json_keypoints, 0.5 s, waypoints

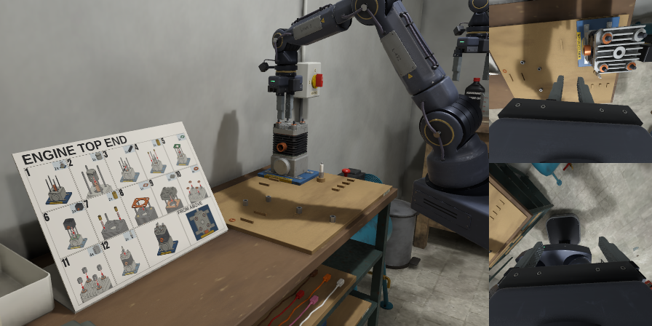R 340 -125 1210, 0 0 -100, 0 -100 0, 110. L 457 467 1095, 0 0 -100, 45 -89 0, 26. Base. Camera -724 959 1298, 92 -28 -27, -29 -96 0
{"right": {"points": [340.4, -124.5, 1329.6, 340.1, -59.6, 1209.6, 340.1, -189.6, 1209.7]}, "left": {"points": [457.1, 466.5, 1215.0, 467.0, 446.2, 1094.9, 446.2, 487.5, 1095.1]}, "base": [0.0, 0.0, 0.000]}

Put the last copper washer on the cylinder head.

{"right": {"points": [341.1, -124.5, 1329.4, 340.8, -59.6, 1209.4, 340.7, -189.6, 1209.5]}, "left": {"points": [383.5, 542.2, 1174.1, 402.8, 530.6, 1054.0, 363.6, 555.2, 1054.3]}, "base": [0.0, 0.1, -0.001]}
